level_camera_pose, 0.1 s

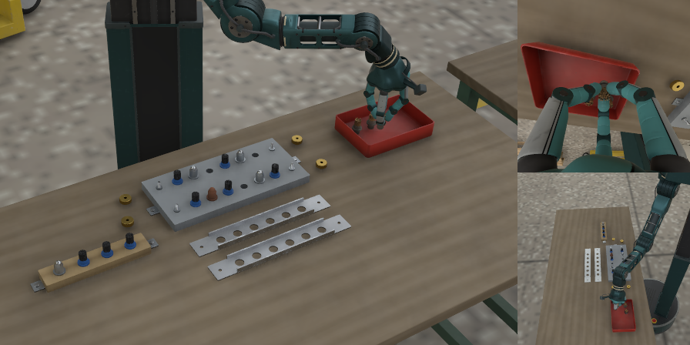R 332 1148 1654, 0 100 0, -97 0 -23, 11, tips 0 -13 152, 12 7 152, -12 7 152. Base. Camera 1229, 2 63 78, 100 -4 0
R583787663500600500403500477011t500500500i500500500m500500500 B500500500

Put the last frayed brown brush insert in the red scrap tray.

R583793664500600500403500477000t500509496i491494495m510493494
